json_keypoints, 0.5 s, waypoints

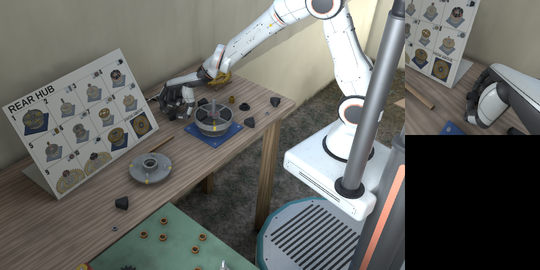R 574 368 10, -12 41 -90, 94 35 3, 14, tips 25 42 154, 25 92 156, 9 61 105, -14 57 94, -31 55 84. Base. Camera -482 1052 957, 61 -47 -64, -62 -78 -1
{"arm": {"points": [588.6, 318.8, 118.3, 558.2, 362.0, 9.2, 589.7, 373.6, 10.2], "thumb": [24.8, 41.7, 154.2], "index": [24.8, 91.6, 156.4], "middle": [8.8, 61.5, 105.1], "ring": [-13.7, 56.6, 93.7], "little": [-30.5, 55.5, 84.4]}, "base": [0.0, 0.0, 0.000]}

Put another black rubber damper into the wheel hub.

{"arm": {"points": [588.7, 318.9, 118.4, 560.0, 362.8, 9.4, 588.4, 373.2, 10.3], "thumb": [24.6, 44.2, 154.5], "index": [24.7, 89.2, 155.8], "middle": [9.2, 62.1, 104.7], "ring": [-13.8, 57.2, 93.3], "little": [-30.3, 55.4, 84.4]}, "base": [0.1, 0.1, 0.000]}
